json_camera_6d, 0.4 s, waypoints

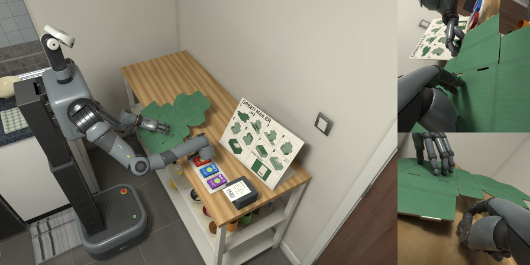R -25 93 1678, -10 43 90, -27 -88 39, 0, tips 35 78 95, 30 110 121, 6 40 65, -13 37 60. L -238 -7 1750, 44 32 84, -88 -6 48, 96, tips 16 13 122, 29 -107 123, 6 -107 125, -18 -107 121. Base. Camera 2113, 0 -70 -71
{"right": {"position": [-0.025, 0.093, 1.678], "rotation": [-0.957, 0.202, -0.207, -0.270, -0.881, 0.389], "gripper": 0.000, "thumb": [0.035, 0.078, 0.095], "index": [0.030, 0.110, 0.121], "middle": [0.006, 0.040, 0.065], "ring": [-0.013, 0.037, 0.060]}, "left": {"position": [-0.238, -0.007, 1.750], "rotation": [-0.202, 0.947, -0.250, -0.875, -0.060, 0.480], "gripper": 0.096, "thumb": [0.016, 0.013, 0.122], "index": [0.029, -0.107, 0.123], "middle": [0.006, -0.107, 0.125], "ring": [-0.018, -0.107, 0.121]}, "base": [0.000, 0.000, 0.000]}

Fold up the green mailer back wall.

{"right": {"position": [-0.045, 0.061, 1.716], "rotation": [-0.946, 0.226, -0.231, -0.295, -0.896, 0.332], "gripper": 0.000, "thumb": [0.035, 0.078, 0.094], "index": [0.030, 0.109, 0.121], "middle": [0.006, 0.040, 0.065], "ring": [-0.013, 0.037, 0.060]}, "left": {"position": [-0.236, -0.006, 1.754], "rotation": [-0.203, 0.946, -0.251, -0.876, -0.061, 0.479], "gripper": 0.096, "thumb": [0.017, 0.012, 0.122], "index": [0.029, -0.106, 0.123], "middle": [0.006, -0.106, 0.125], "ring": [-0.018, -0.107, 0.121]}, "base": [0.000, 0.000, 0.000]}
